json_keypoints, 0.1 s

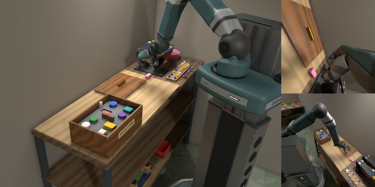R -2 -585 137, -45 -29 -84, 50 -86 3, 25, tips 15 19 124, 15 75 125, 6 43 74. Base. Camera 923 529 774, -54 -68 -50, -79 61 4
{"arm": {"points": [53.1, -549.9, 238.3, -12.9, -565.5, 136.7, 9.8, -604.7, 138.1], "thumb": [15.2, 18.7, 124.5], "index": [15.1, 74.7, 125.5], "middle": [5.9, 43.3, 74.2]}, "base": [0.0, 0.0, 0.000]}

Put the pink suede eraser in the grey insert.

{"arm": {"points": [17.8, -581.1, 209.2, -53.5, -597.9, 111.5, -31.7, -637.0, 112.6], "thumb": [15.1, 18.8, 124.5], "index": [15.0, 74.3, 125.5], "middle": [5.8, 43.7, 73.8]}}
